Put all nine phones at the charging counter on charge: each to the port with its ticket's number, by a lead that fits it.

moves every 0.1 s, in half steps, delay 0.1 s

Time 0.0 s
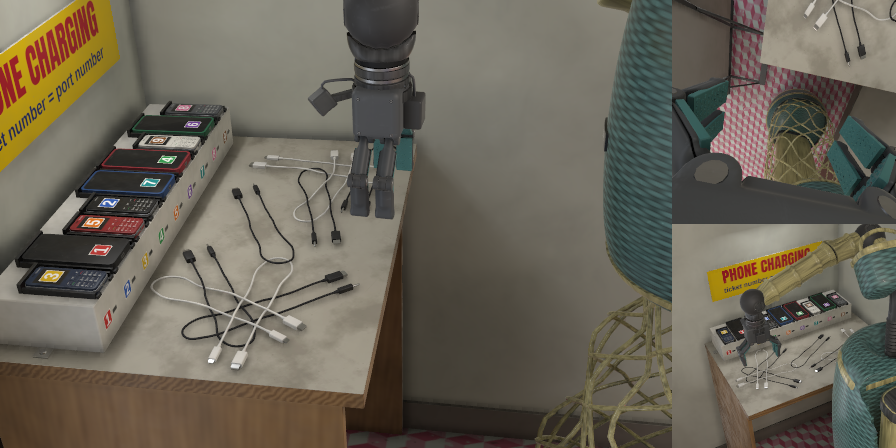C532 R507633483500600499526501597112e521553600

hold
B495500500
B482500500
B467500500
B455500501
B450500501
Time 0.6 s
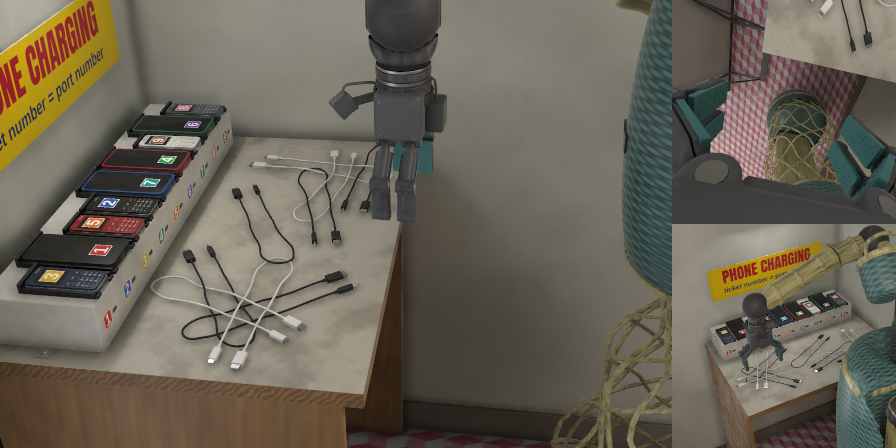C532 R519633479500600499526501597112e533553596

B451500500
B459500500
B474500500
B489500502
B498500511
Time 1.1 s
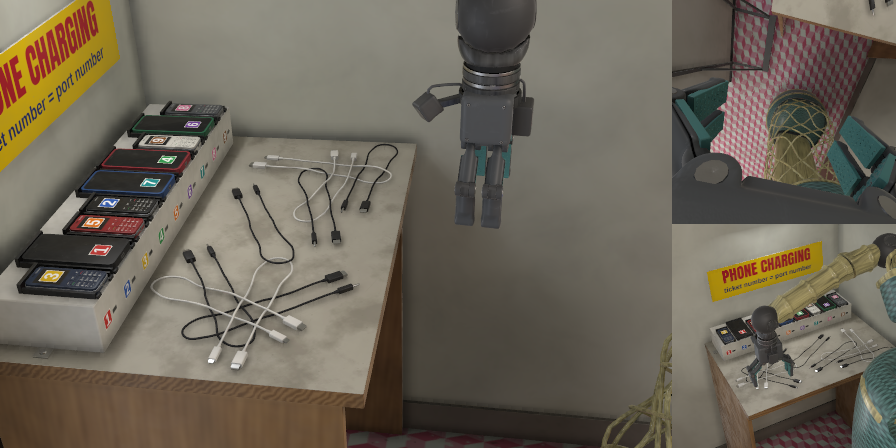C532 R537633475500600499526501597112e549553592

B501500527
R502500496 B500500543
B500500555
R502500496 B500500564
R499500498 B501500568
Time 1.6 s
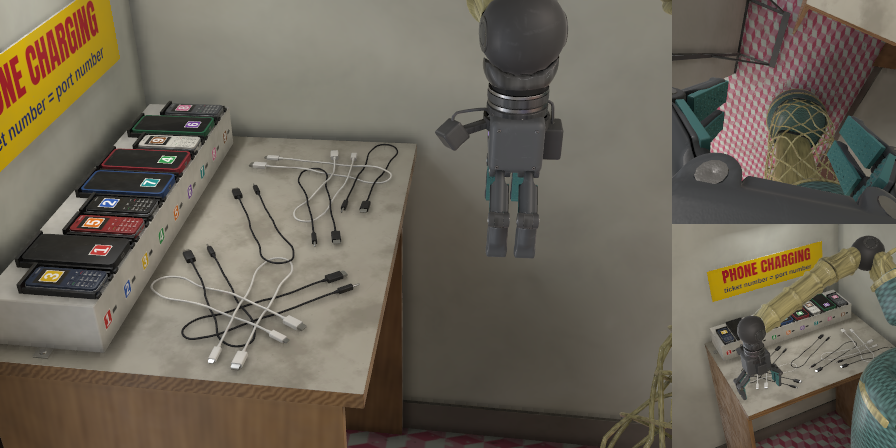C532 R544633453500600499509501600112e538553571

B501500568
B500500564
B500500555
B500500542
B500500527
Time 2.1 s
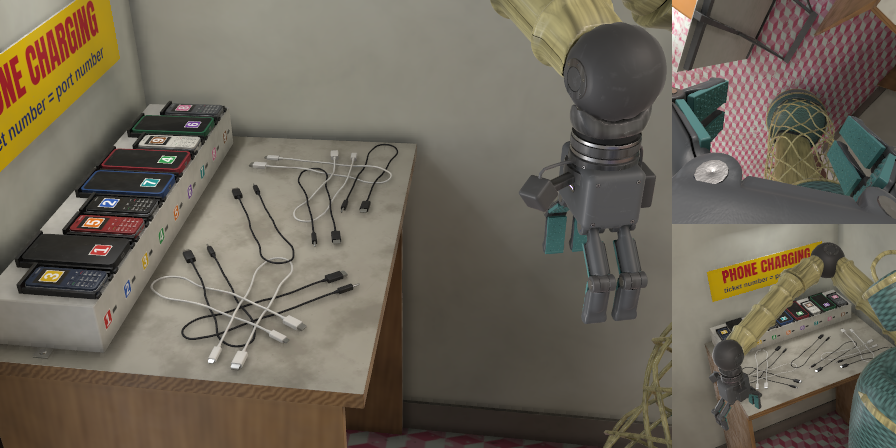C532 R558633429500600500489500599112e528553545

R498500504
hold
hold
hold
hold
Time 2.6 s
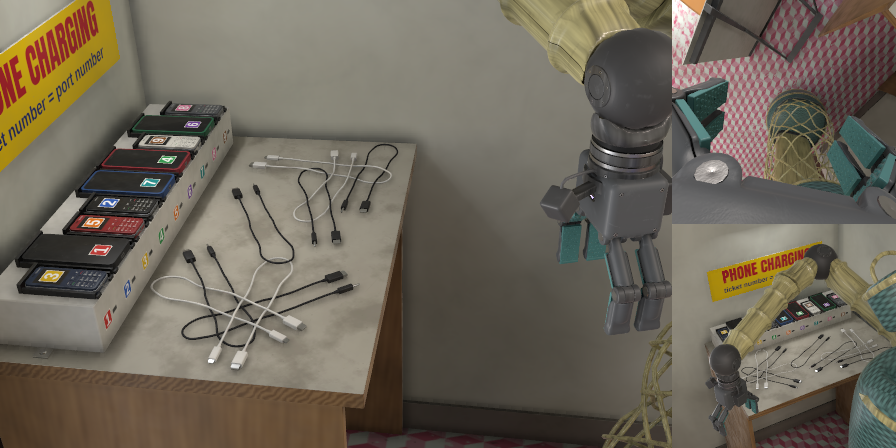C532 R560633426500600499485501599112e526553539

R500500500
hold
hold
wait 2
R497502500500502500500
R487506500498504501500
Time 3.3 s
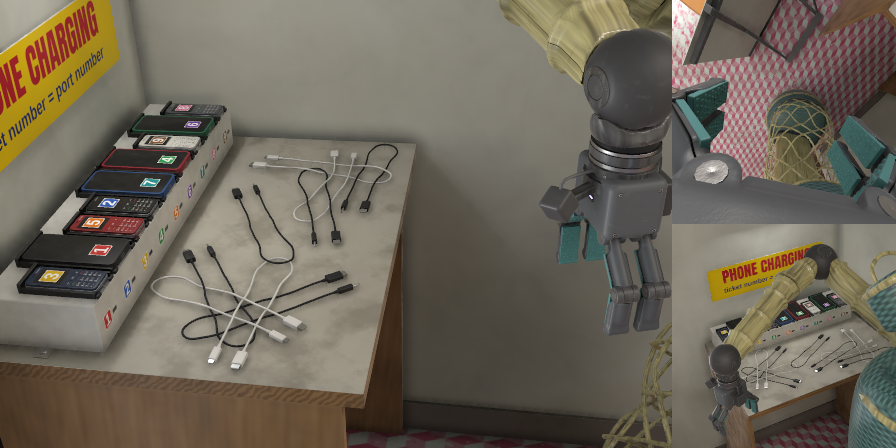C532 R560633426501600499486501599112e526553539

R473512498498508504500
R460518498496512508500
R450522498495516509500
R436526499493520511500
R421532503491524512500e500496516
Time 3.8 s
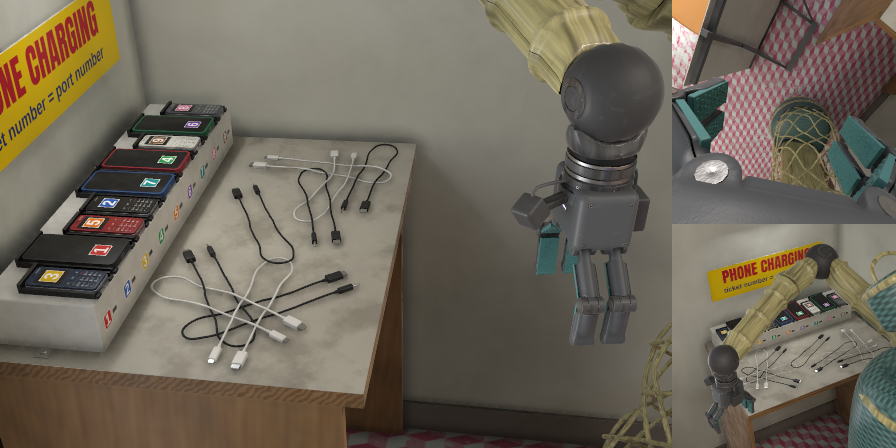C532 R550638426495600497497503600112e526554541

R407538507491528515500e501492517
R395540511491530517500e500494520
R384542517489532519500e499498524
R371542527486534521500e498496527
R360542539484536522500e499494531
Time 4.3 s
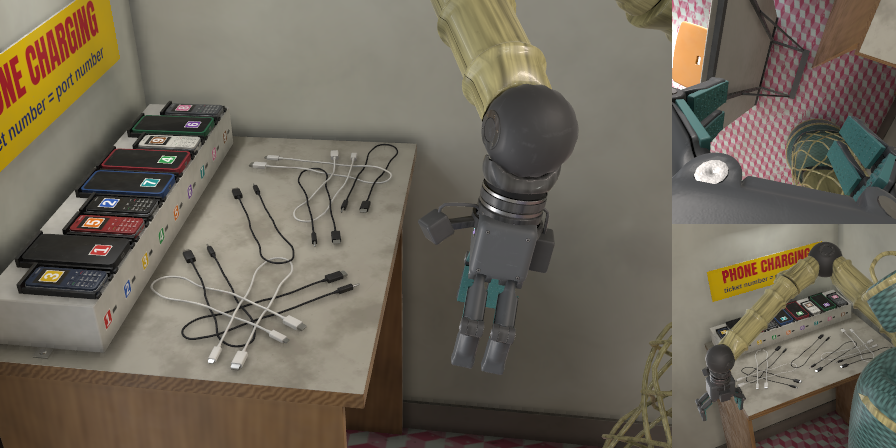C532 R522649429479597492523513596112e525553547

R353544549484536525500e500494533
R344542561483534526500e499496534
R342540573483534526500e500494536
R341538586480534526500e501494537
R345534594479534524500e502494534
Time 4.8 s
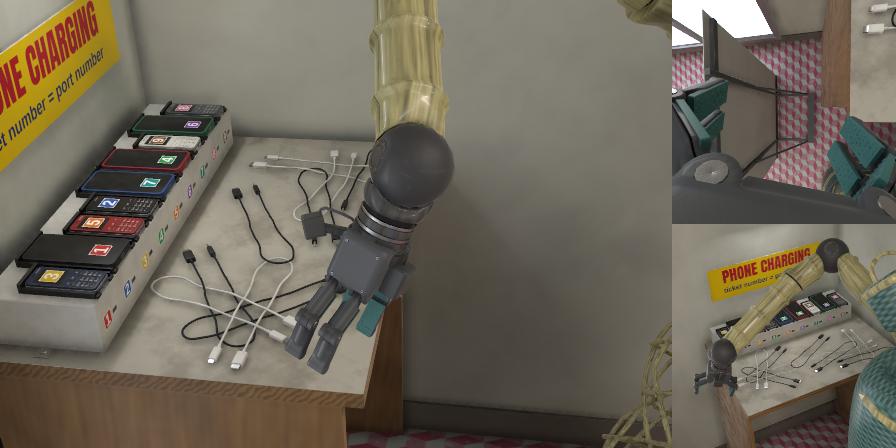C532 R485660442458590488546532583112e525552554

R356528592476532521500e504492528
R371522586475528520500e506490521
R390514574472526517500e505490513
R404508565470524511500e506488508
R417506560469522506500e507486502
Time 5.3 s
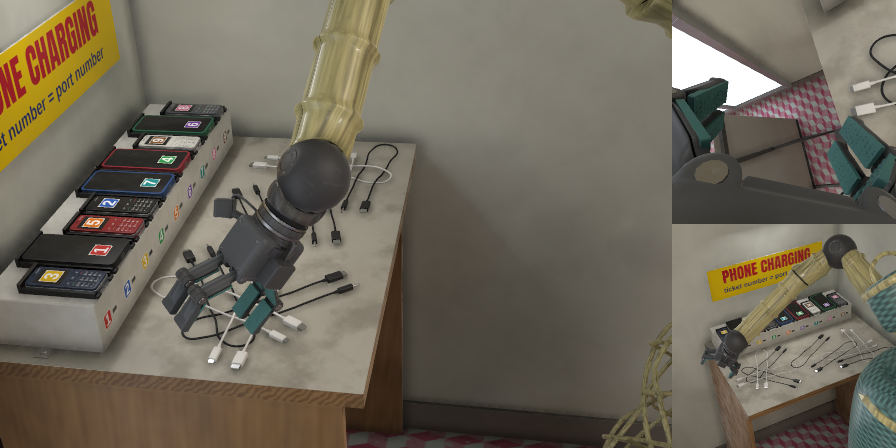C532 R449667466439577484558558557112e525551561

R426500555470520503500e507486499
R434496552469520499500e508486497
R440494550469518496500e508486497
R444494552471518495500e508486494
R448490554471516492500e508486494
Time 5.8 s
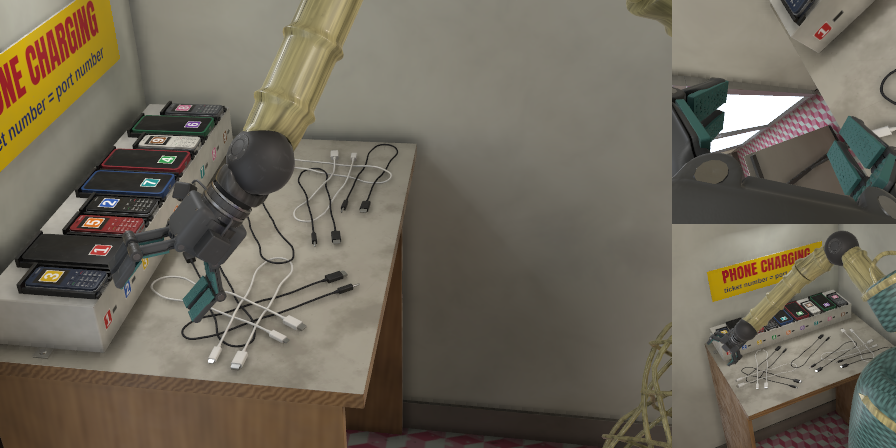C532 R429668481434571475566571526112e527548561

R455488556474514490500e509486495
R460488556477510487500e508486497
R466490560479508483500e506488495
R473490562484502480500e506490495
R483492559491496479500e505492496
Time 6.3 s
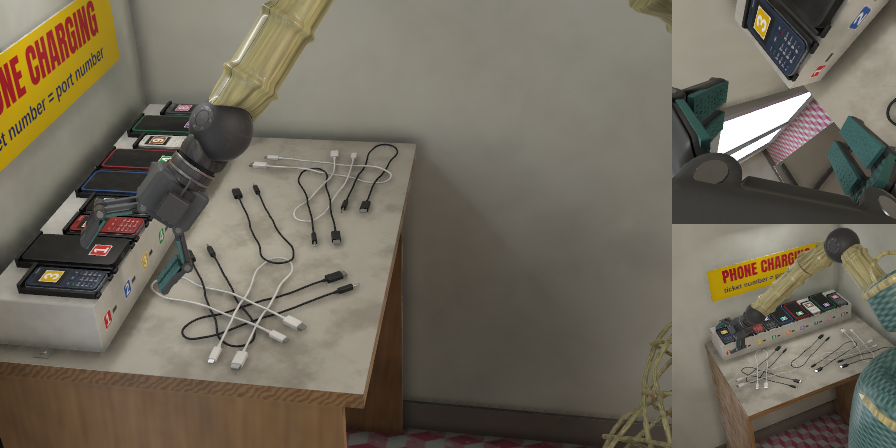C532 R417666496439571466575566502112e529544560

R496496556498492478500e503494498
R505502552504488476500e502498499
R514506553510484477500e500500497
R518508555513482477500e499502498
R522508557516482478500e499502498
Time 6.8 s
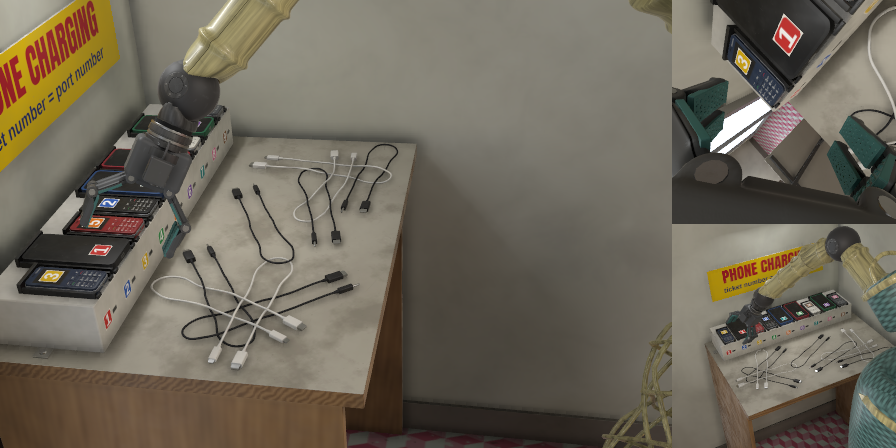C532 R417666513460583461588547511112e530543560

R524508557518484478500e498504497
R524506557518486478500e498504497
R523504558518488478500e498504497
R521500560520488480500e497504500
R522498557519490482500e499502498
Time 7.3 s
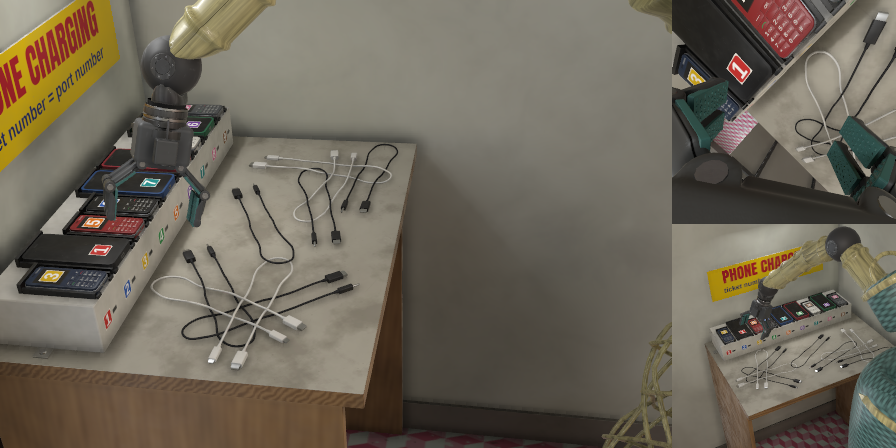C532 R423667529484594471592525529112e530544561

R520496555518494484500e499502498
R518494549516496485500e498504497
R516494543515496486500e498504497
R513494536511496489500e498504497
R511494530510498490500e499502498
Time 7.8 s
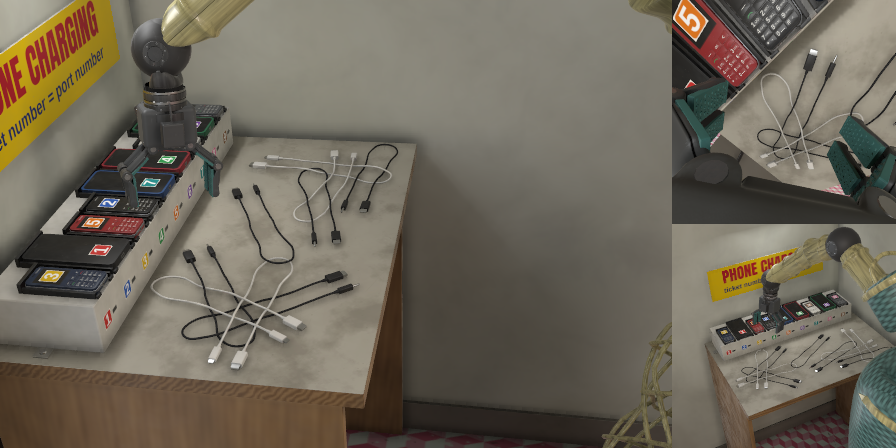C532 R428666543499599484593507537112e529544561

R509496524509498493500e499502498
R506496518506500495500
R503498510503500498500
hold
hold
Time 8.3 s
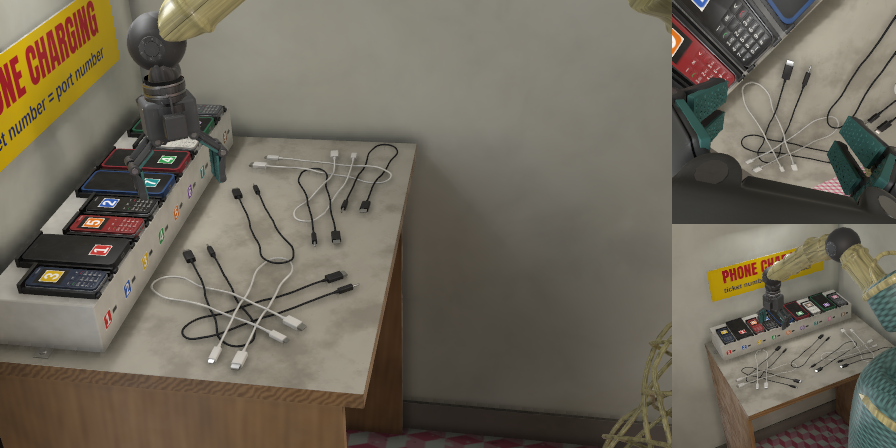C532 R430665548504599490593500538112e529544561

hold
hold
hold
R500498497
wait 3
R502524499500500500460
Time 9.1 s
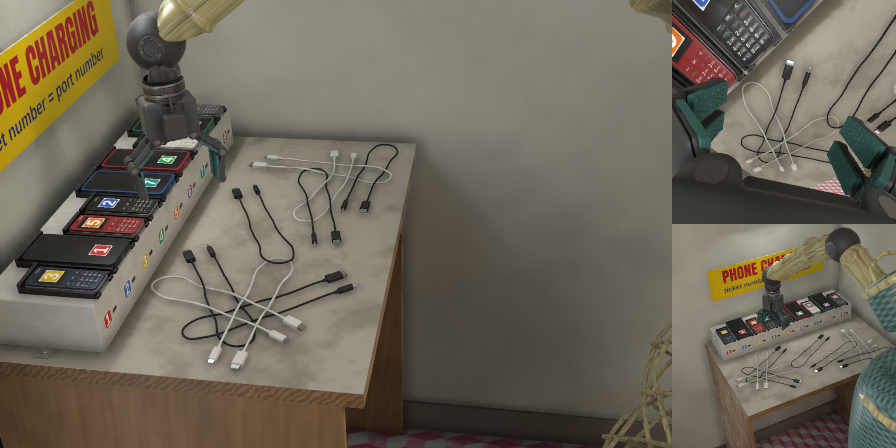C532 R429665548504599490593500538112e529544561

R502552499500500500460
R500576500502500499460
R500584500500500500460
R502576499500500500462
R503564500
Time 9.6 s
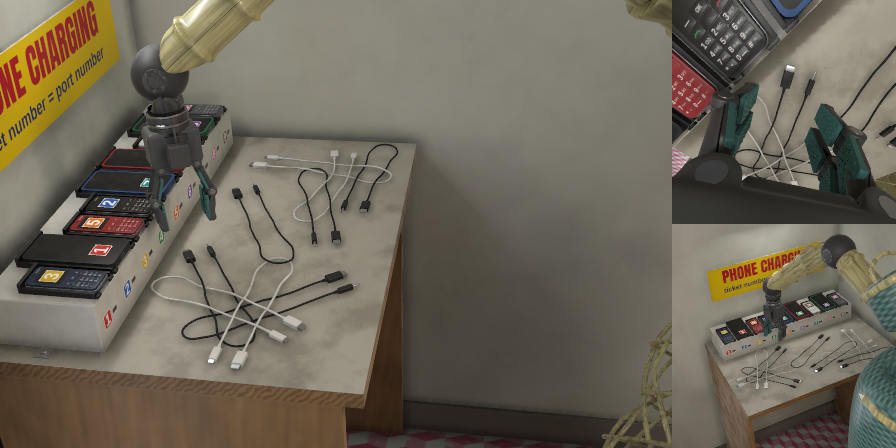C532 R429680548504599490593500538056e525552560

R501552502
R500540500
R502522499
hold
hold
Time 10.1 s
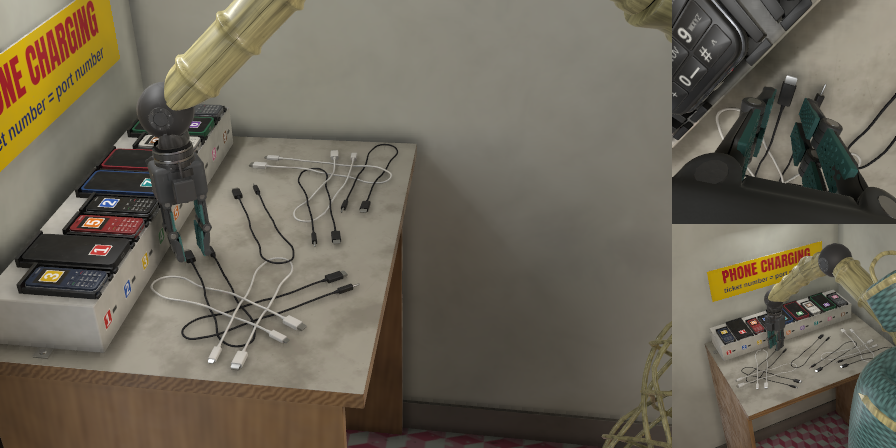C532 R430693548505599490593499538030e521560560

R500498500
R500502500501498502500
R500512497
R502520493500496500500
R501522492
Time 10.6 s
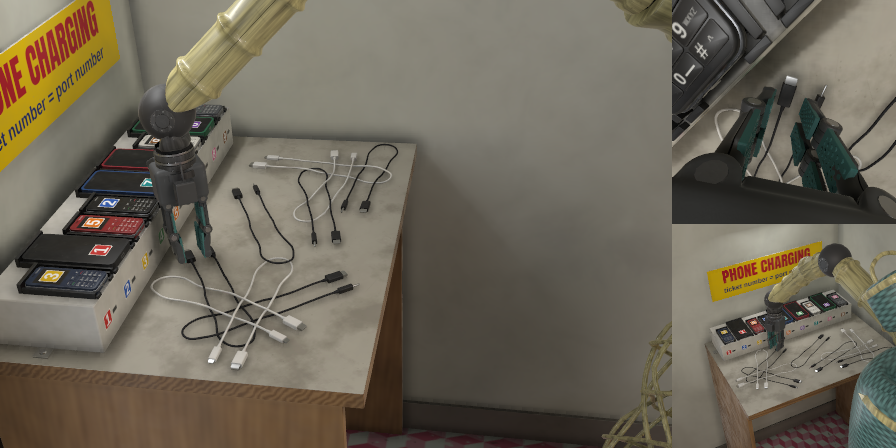C532 R430694548504600491592500538030e521561559

R501520494
hold
R502502499
hold
hold
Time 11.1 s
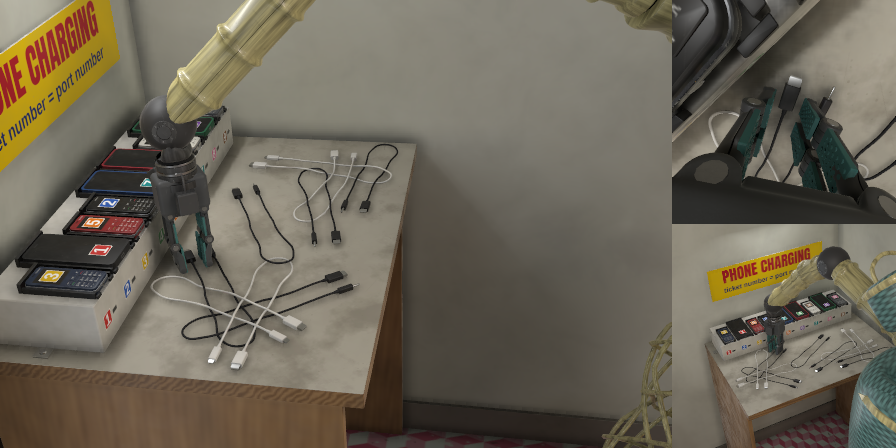C532 R430697547504600491592500540030e520563559

R502502499500500500470
hold
hold
hold
hold
hold
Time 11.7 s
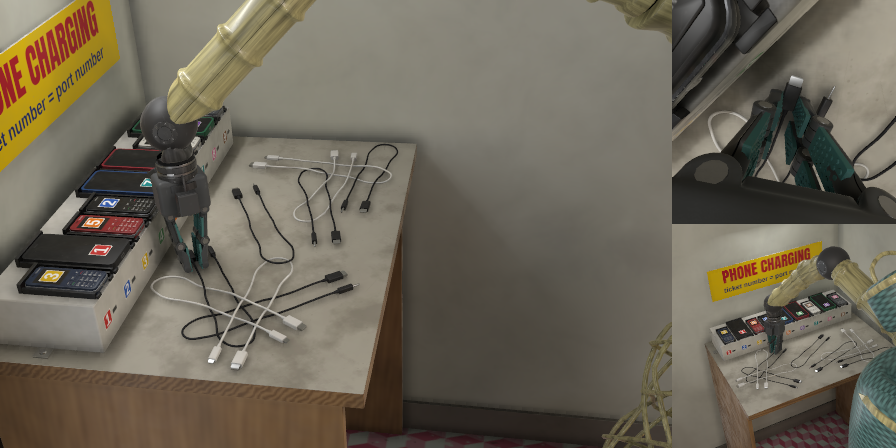C532 R430697547504600491592500539015e520563558

R500492497
R500474497500498500500
R507464492498482501500
R515466483498458501500
R519478475498438501500e509482521
R519484472500430503500e506486523
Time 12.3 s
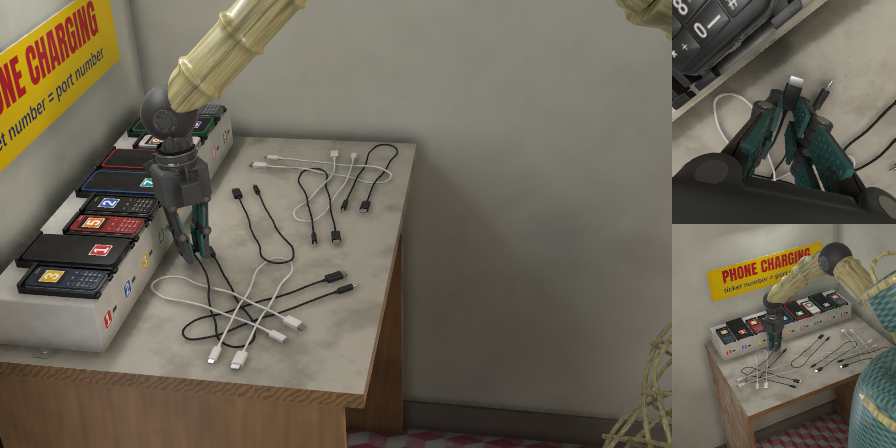C532 R432692545504599491585501553015e522558560

R520490474498428501500
R520492474500428500500
R507494479502434499500
R484500492502444499500
R462504504500462497500
